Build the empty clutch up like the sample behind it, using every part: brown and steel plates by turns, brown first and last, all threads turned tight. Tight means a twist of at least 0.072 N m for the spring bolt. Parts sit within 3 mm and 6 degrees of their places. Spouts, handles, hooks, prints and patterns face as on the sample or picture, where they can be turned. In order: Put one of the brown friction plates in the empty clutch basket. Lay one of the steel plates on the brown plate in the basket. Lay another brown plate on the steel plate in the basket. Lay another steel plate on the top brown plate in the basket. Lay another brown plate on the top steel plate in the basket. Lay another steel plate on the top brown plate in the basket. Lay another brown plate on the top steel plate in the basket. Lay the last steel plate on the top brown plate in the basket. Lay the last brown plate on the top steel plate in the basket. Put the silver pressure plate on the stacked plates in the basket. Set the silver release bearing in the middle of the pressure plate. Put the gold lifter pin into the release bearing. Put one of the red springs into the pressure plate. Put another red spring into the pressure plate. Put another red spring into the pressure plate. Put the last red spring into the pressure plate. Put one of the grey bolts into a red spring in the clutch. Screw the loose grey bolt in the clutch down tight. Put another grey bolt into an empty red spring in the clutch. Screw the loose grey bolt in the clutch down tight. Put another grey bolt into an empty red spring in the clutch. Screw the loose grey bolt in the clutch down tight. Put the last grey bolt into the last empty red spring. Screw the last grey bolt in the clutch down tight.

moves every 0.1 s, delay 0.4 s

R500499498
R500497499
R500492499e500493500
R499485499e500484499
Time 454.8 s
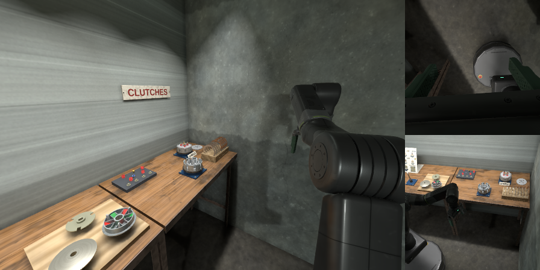C517 R599561381500600500561500420110e555527303 E554517

R499479498e500479499
R500474498e500480501
R500474498e501480501
R500476499e500480501
R500479499e500479500
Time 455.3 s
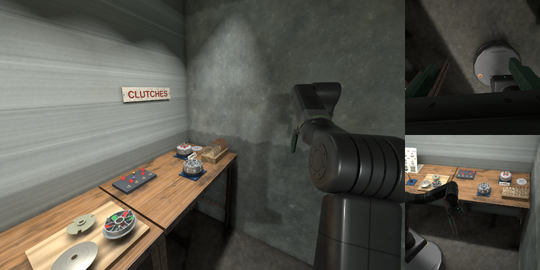C517 R599561381500600500561500420110e555528303 E554517

R500480498e500478499
R500478498e500479499
R499477498e500479500
R499479499e500479500
R500479498e500479500
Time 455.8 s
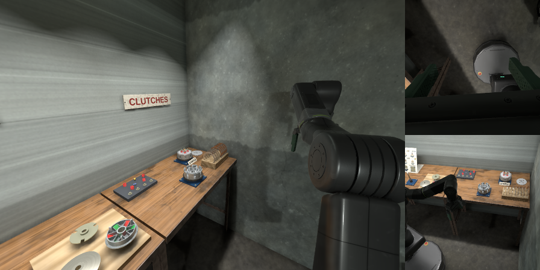C517 R599560381500600500561500420110e555528304 E554517

R500479498e500479499
R500483498e499478498
R500490499e499483498
Re500493499
hold
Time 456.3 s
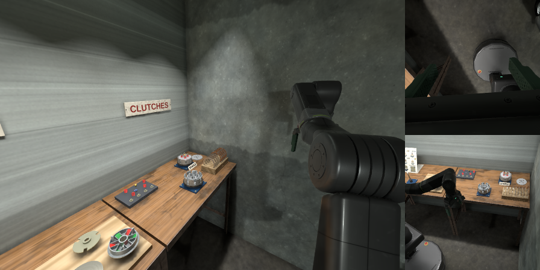C517 R599559381500600500561500420110e555528304 E554517

hold
hold
hold
R498503497501501500460
R497509495503501500460
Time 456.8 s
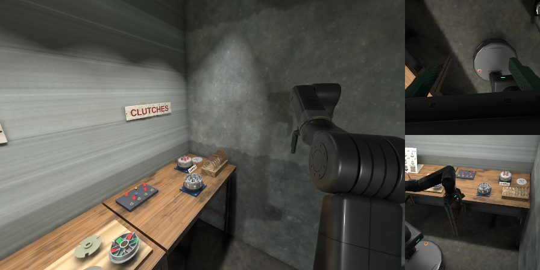C517 R599561381500600500561500420110e555527303 E554517

R493525491507503501460
R489541487510505502460
R487549484511506502460
R487551484512507501466
R488551485512507501500
R487550485512507502500
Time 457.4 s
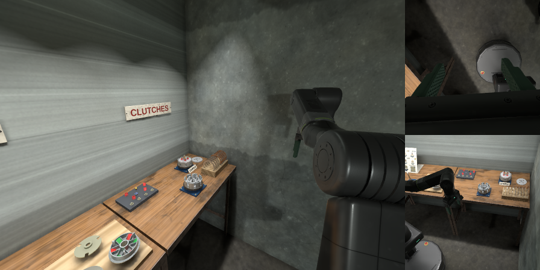C517 R597567380499600505559504419076e553524297 E554517

R488550486512506502500
R488548487511506501500
R490541489509505501500
R492532492507504501500
R495521495505502501500
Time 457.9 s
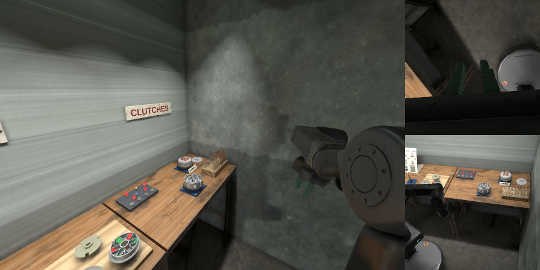C517 R590595372498596526548524415023e547518278 E554517

R497511498
hold
hold
hold
hold
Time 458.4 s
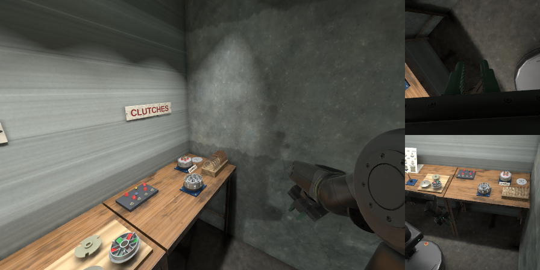C517 R586616368499591541540538417023e545518273 E554517

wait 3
B501501501
B505503503
B511507506
R500500500500501500500 B517511510
B522515513
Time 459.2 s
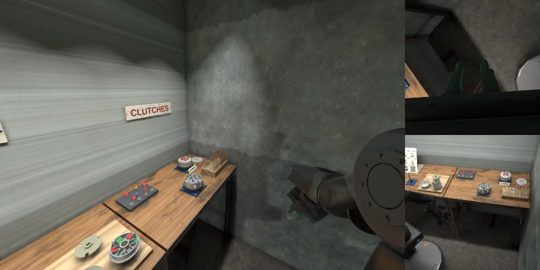C516 R585617368499591541540538417023e545518273 E554517

B528518516
B533521519
B537524522
B541527524
B545530526
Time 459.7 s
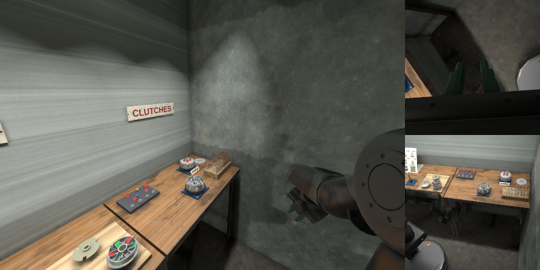C516 R585616368500591542539538417023e544518272 E554517

B548533529
B551535531
B554537532
B557538533
B558539534
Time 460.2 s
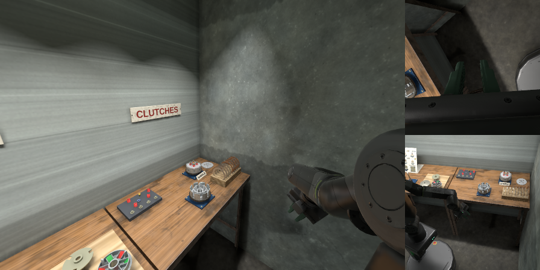C516 R585617368500591542539538417023e544518270 E554517

B559540535
B559541536
B560541536
B559540535
B558540534
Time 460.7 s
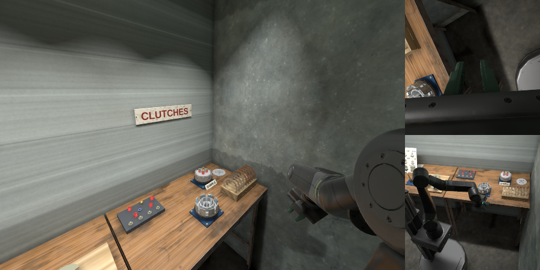C516 R585617368500591542539538416023e543518269 E554517

B556539534
B555537533
B552535531
B549533529
B546530527
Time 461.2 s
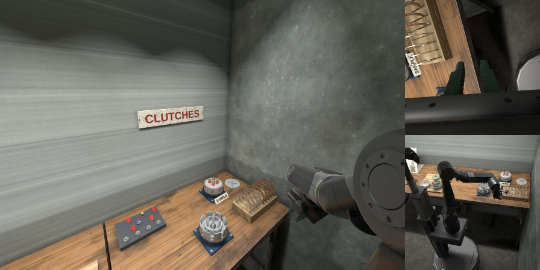C516 R585617368500591542539538416023e543518269 E554517

B542528525
B537525522
B533522519
B528518516
B523515513
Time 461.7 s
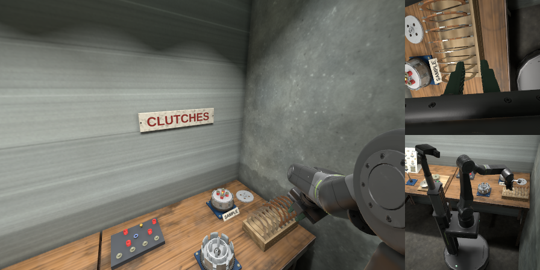C517 R585617367500591541539538416023e544518270 E554517

B517511510
B512508507
B506504504
hold
hold
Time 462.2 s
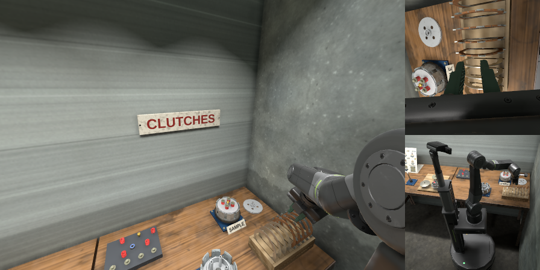C517 R585617367500591541539538416023e544518271 E554517

hold
hold
hold
E499509
E496532
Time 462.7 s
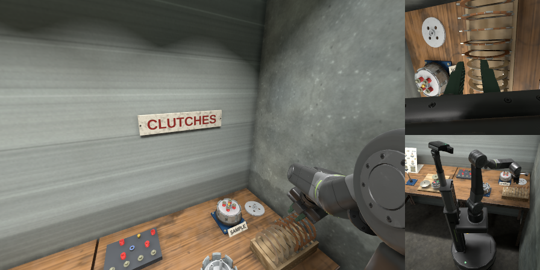C516 R585617368500591542539538416023e545518273 E554517

E492563
E489588
E488594
E490579
hold
hold
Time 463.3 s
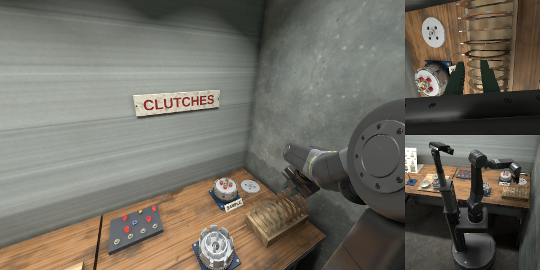C526 R582613370499591542541538417023e544514275 E552526

hold
hold
hold
hold
hold
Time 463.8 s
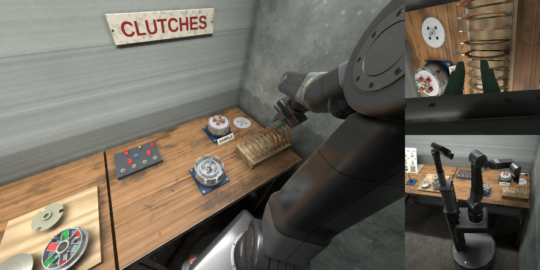C544 R576606377497591541544538419023e542507280 E550545

R500503497
R500508495
R500514492500501500500
R500520489500502500500
R500523490
R499523493
R499519498499501500500
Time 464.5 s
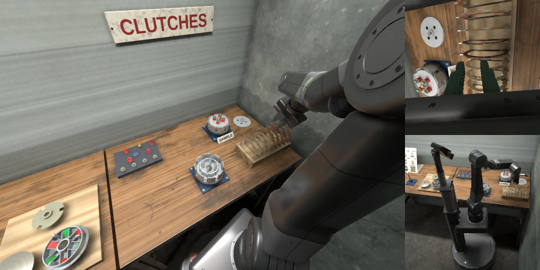C545 R576608376497591542545538419023e542507280 E550545

R498514502
R498509502
R499505501
hold
R500500500
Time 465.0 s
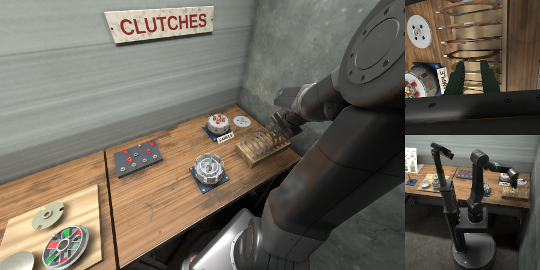C545 R576619372498591541543538418023e543508284 E550545

R500499499501500500477
hold
R500500499500500500500
hold
hold
